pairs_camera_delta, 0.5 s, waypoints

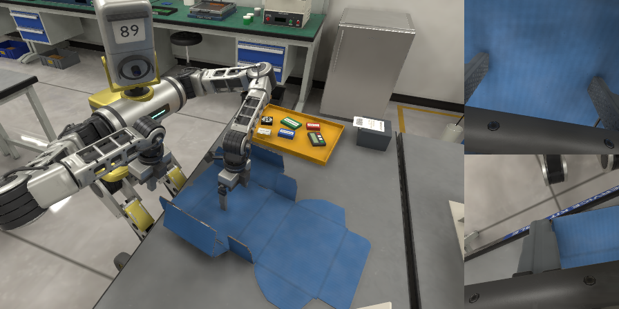R -232 90 830, -16 69 70, 56 -52 65, 0. L 8 129 925, 0 77 63, 56 -52 64, 110. Base. Camera 702, 1 -77 -64

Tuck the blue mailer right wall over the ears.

R: position x=+0 y=+8 z=+10 rotation rx=+0.7 ry=-0.4 rz=+0.5 grip=+1 | L: position x=+0 y=+8 z=+7 rotation rx=+0.0 ry=-0.3 rz=+0.3 | base forward=+0 left=+0 turn_left=+0.0
